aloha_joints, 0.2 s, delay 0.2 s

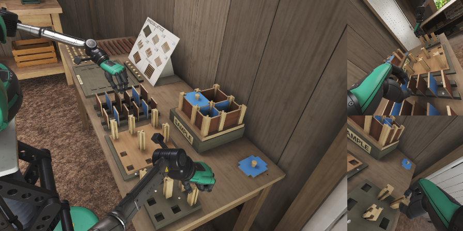R joints 31 67 -48 107 40 -51 44, 489 -311 96, 0 -1 -100, 100 0 0, 6, tips 15 32 124, 16 61 125, 6 44 72, -10 40 64, -21 39 58. L joints 33 75 -53 101 131 -37 -74, 447 244 139, 16 -31 -94, -46 82 -35, 18, tips 15 -30 124, 24 -63 125, 6 -64 125, -10 -40 66, -21 -39 60. Torso joints 362. Base. Camera 190 -638 703, 42 67 -61, 87 -48 6
[0.570, 1.306, -0.918, 1.761, 2.282, -0.646, -1.290, 0.19, 0.015, -0.030, 0.124, 0.024, -0.063, 0.125, 0.006, -0.064, 0.125, -0.010, -0.040, 0.066, -0.021, -0.039, 0.060, 0.537, 1.164, -0.844, 1.864, 0.692, -0.899, 0.773, 0.06, 0.015, 0.032, 0.124, 0.016, 0.061, 0.125, 0.006, 0.044, 0.072, -0.010, 0.040, 0.064, -0.021, 0.039, 0.058, 0.362, 0.000, 0.000, 0.000]

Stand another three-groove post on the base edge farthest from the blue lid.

[0.569, 1.306, -0.918, 1.761, 2.283, -0.646, -1.291, 0.19, 0.015, -0.030, 0.124, 0.024, -0.064, 0.126, 0.006, -0.064, 0.126, -0.010, -0.040, 0.066, -0.022, -0.039, 0.060, 0.544, 1.176, -0.837, 1.881, 0.707, -0.913, 0.771, 0.00, 0.020, 0.071, 0.103, 0.023, 0.024, 0.104, 0.006, 0.044, 0.067, -0.010, 0.040, 0.060, -0.021, 0.041, 0.055, 0.362, 0.000, 0.000, 0.000]
